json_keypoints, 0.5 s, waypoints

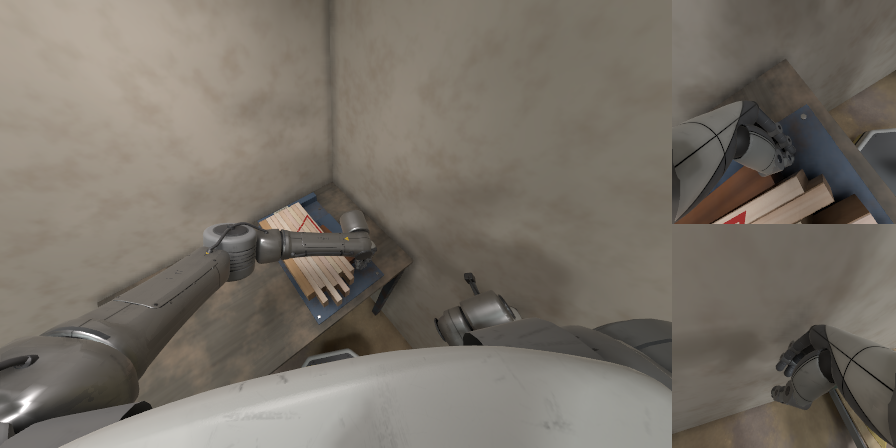R 192 -458 127, 11 -3 -99, -23 -97 1, 23, tips 15 31 134, 25 70 135, 7 70 135, -11 71 131. L 462 -167 30, -27 34 -90, -38 82 42, 0, tips 18 -45 134, 25 -55 135, 6 -54 135, -10 -55 131. Base. Head -10 54. Camera 117 -18 805, 57 -10 -81, -18 -98 0
{"right": {"points": [179.3, -454.4, 246.2, 197.0, -437.3, 126.8, 187.1, -479.3, 127.1], "thumb": [15.2, 30.6, 134.5], "index": [24.7, 70.3, 135.5], "middle": [6.8, 69.5, 134.8], "ring": [-10.9, 70.9, 131.2]}, "left": {"points": [494.0, -207.1, 138.2, 458.2, -158.6, 33.9, 465.8, -175.1, 25.6], "thumb": [17.6, -44.6, 133.7], "index": [25.1, -55.3, 135.3], "middle": [6.0, -54.0, 134.8], "ring": [-9.6, -55.1, 131.2]}, "base": [0.0, 0.0, 0.000], "head": [-0.180, 0.950]}

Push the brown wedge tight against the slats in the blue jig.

{"right": {"points": [181.3, -453.8, 246.1, 198.7, -436.7, 126.7, 188.8, -478.7, 127.0], "thumb": [15.8, 30.6, 134.5], "index": [24.6, 71.0, 136.2]}, "left": {"points": [516.0, -196.0, 138.9, 480.4, -147.4, 34.6, 488.5, -163.6, 26.2], "thumb": [17.6, -46.7, 133.0], "index": [24.7, -52.5, 134.6], "middle": [5.9, -53.4, 134.7], "ring": [-11.3, -54.9, 130.9]}, "base": [-0.1, 0.0, 0.000]}
